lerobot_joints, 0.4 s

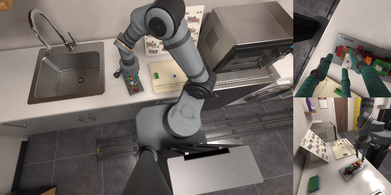R joints 36 -89 36 109 -6 48 51, 368 187 88, -12 -3 -99, 27 96 -6, 48. Torso joints 869. Base. Camera -5 160 766, 36 -5 -93, -15 -99 0
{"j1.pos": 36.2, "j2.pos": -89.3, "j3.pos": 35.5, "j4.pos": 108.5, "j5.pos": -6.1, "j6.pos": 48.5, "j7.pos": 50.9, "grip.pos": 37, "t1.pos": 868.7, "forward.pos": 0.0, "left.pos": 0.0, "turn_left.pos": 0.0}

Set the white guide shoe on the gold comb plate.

{"j1.pos": 36.4, "j2.pos": -89.5, "j3.pos": 37.1, "j4.pos": 108.6, "j5.pos": -5.4, "j6.pos": 46.6, "j7.pos": 51.1, "grip.pos": 30, "t1.pos": 868.7, "forward.pos": 0.0, "left.pos": 0.0, "turn_left.pos": 0.0}
